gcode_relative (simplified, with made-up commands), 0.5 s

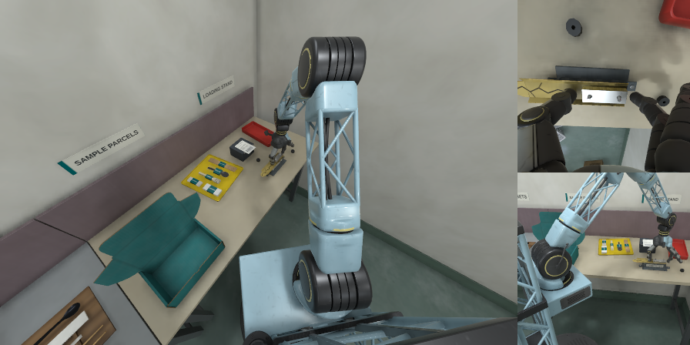R 742 -42 65, 1 0 -100, 71 -71 0, 95, tips 0 -61 176, 30 125 157, 0 58 179, -30 125 157. Camera 16 191 819, 63 -10 -77, -15 -99 0

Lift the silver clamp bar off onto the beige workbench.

G91 G1 X0.0 Y0.1 Z0.0 A0.0 B0.0 C0.5 S84.8
M100 (thumb) 0.0 6.2 0.1
M100 (middle) 0.0 -6.2 0.0
